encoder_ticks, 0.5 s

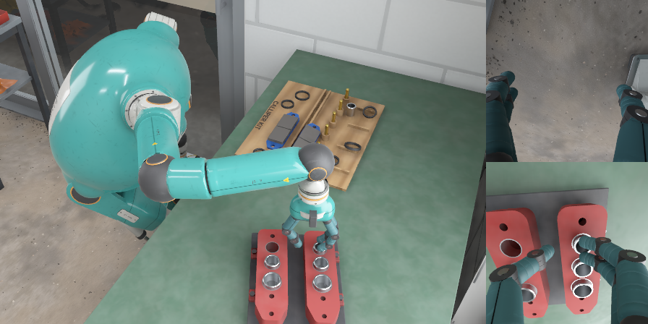R joints 114 116 -75 86 105 -97 6, 433 -580 924, 4 -1 -100, 99 -13 4, 32, tips 0 -26 146, 12 23 145, -12 23 145. L joints 11 37 -45 65 -164 26 -46, 85 354 216, 0 0 -100, 0 -100 0, 126, tips 0 75 145, 12 -74 147, -12 -74 147. Torso joints 310. Base. Camera 242 -1273 1812, 5 73 -68, 100 -7 0
3350,3366,1196,3024,3238,944,2117,32,0,-26,146,12,23,145,-12,23,145,2176,2472,1533,2790,182,2345,1522,126,0,75,145,12,-74,147,-12,-74,147,310,0,0,2048

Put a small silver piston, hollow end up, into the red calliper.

3366,3336,1237,3009,3231,874,2125,55,0,-34,146,12,38,148,-12,38,148,2175,2473,1533,2792,182,2345,1523,126,0,75,145,12,-74,147,-12,-74,147,310,0,0,2048
